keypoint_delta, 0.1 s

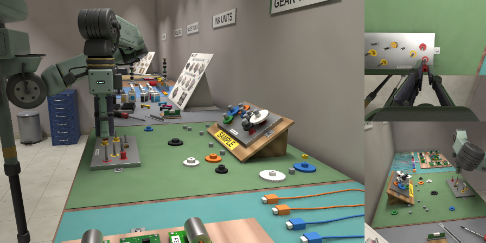R -190 189 698, 0 100 0, 21 0 -98, 11. Base. Camera 1102, 0 23 97, 100 0 0

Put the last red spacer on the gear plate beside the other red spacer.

R500503500502501489498501511
